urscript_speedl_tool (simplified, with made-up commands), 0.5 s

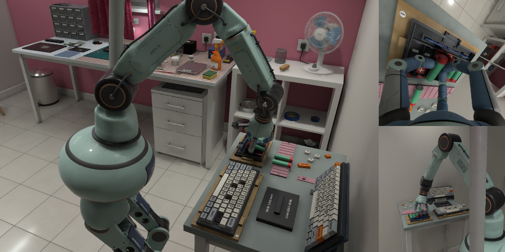R 245 645 985, -4 95 32, 45 -27 85, 12, tips 0 -23 133, 7 6 133, -7 6 133. Base. Camera 675, 0 50 87, 100 0 0

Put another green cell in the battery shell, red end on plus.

speedl(in_tool([0.002, -0.001, -0.004, 0.06, -0.03, 0.00]), a=5)
rq_move(206)
set_thumb([0.000, -0.014, 0.004])
set_index([0.034, 0.020, 0.007])
set_middle([-0.034, 0.020, 0.007])
set_base([0.000, 0.000, 0.000])
